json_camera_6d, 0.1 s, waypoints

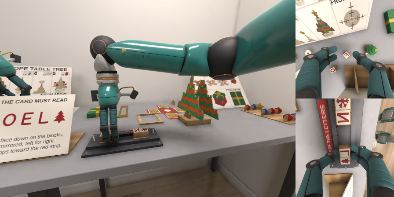R -109 104 307, 1 98 19, 21 18 -96, 26, tips 0 -22 145, 12 21 146, -12 21 146. L -485 -8 362, -17 80 57, 99 11 13, 38, tips 0 29 146, 12 -27 147, -12 -27 146. Base. Camera 205, 0 -98 -21
{"right": {"position": [-0.109, 0.104, 0.307], "rotation": [0.978, -0.054, 0.204, 0.210, 0.181, -0.961], "gripper": 0.026, "thumb": [0.000, -0.022, 0.145], "index": [0.012, 0.021, 0.146], "middle": [-0.012, 0.021, 0.146]}, "left": {"position": [-0.485, -0.008, 0.362], "rotation": [-0.037, -0.588, 0.808, 0.985, 0.114, 0.128], "gripper": 0.038, "thumb": [0.000, 0.029, 0.146], "index": [0.012, -0.027, 0.147], "middle": [-0.012, -0.027, 0.146]}, "base": [0.000, 0.000, 0.000]}

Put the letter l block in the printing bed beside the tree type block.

{"right": {"position": [-0.105, 0.082, 0.302], "rotation": [0.978, -0.054, 0.203, 0.209, 0.183, -0.961], "gripper": 0.037, "thumb": [0.000, -0.029, 0.145], "index": [0.012, 0.028, 0.146], "middle": [-0.012, 0.028, 0.146]}, "left": {"position": [-0.525, 0.025, 0.343], "rotation": [-0.286, -0.464, 0.838, 0.952, -0.039, 0.303], "gripper": 0.039, "thumb": [0.000, 0.029, 0.146], "index": [0.012, -0.027, 0.147], "middle": [-0.012, -0.027, 0.146]}, "base": [0.000, 0.000, 0.000]}
